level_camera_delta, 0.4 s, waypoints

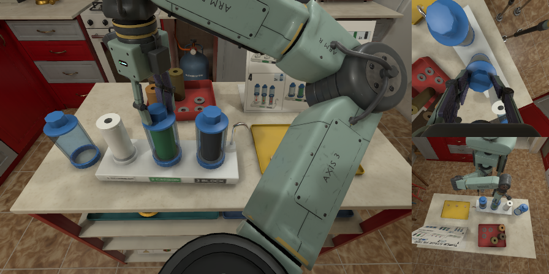R -107 263 319, 0 100 0, -52 0 -85, 50. Base. Head 13 48. Camera 473, 0 74 67, 100 0 0

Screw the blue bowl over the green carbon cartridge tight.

R500500500500402500500 E499500
